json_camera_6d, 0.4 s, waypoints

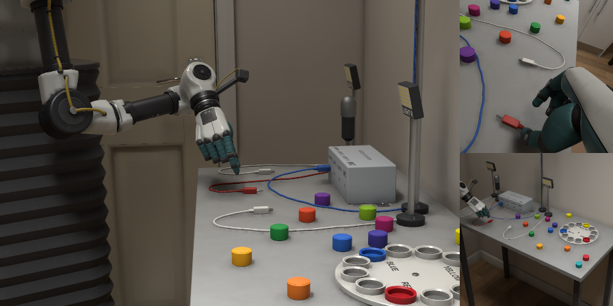R 12 27 1442, 39 90 17, -4 20 -98, 20, tips 15 23 125, 15 71 126, 6 44 74, -10 40 66, -22 39 59. Base. Camera 1202, -3 -98 -20
{"arm": {"position": [0.012, 0.027, 1.442], "rotation": [0.919, -0.377, -0.111, -0.037, 0.199, -0.979], "gripper": 0.020, "thumb": [0.015, 0.023, 0.125], "index": [0.015, 0.071, 0.126], "middle": [0.006, 0.044, 0.074], "ring": [-0.010, 0.040, 0.066], "little": [-0.022, 0.039, 0.059]}, "base": [0.000, 0.000, 0.000]}

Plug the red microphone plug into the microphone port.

{"arm": {"position": [0.034, 0.067, 1.449], "rotation": [0.902, -0.402, -0.160, -0.085, 0.199, -0.976], "gripper": 0.014, "thumb": [0.015, 0.027, 0.124], "index": [0.015, 0.067, 0.125], "middle": [0.006, 0.044, 0.074], "ring": [-0.010, 0.041, 0.066], "little": [-0.021, 0.039, 0.059]}, "base": [0.000, 0.000, 0.000]}
